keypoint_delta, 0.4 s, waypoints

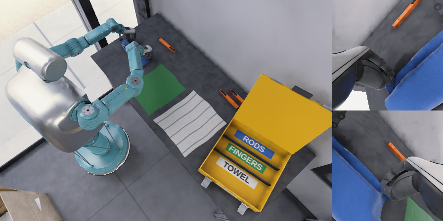R -191 1315 957, -4 100 -3, 72 5 69, 0, tips 14 45 121, 23 56 124, 4 57 124. L -306 1315 1108, -4 100 -2, -82 -5 -57, 0, tips 15 -45 123, 22 -54 126, 4 -50 124. Base. Camera 1339, -4 92 39, 100 4 0

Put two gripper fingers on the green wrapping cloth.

R501500502482499481527500524t501478503i498514501m500512501 L502500502479499485528500520t501521502i499485500m500482501 B500500500
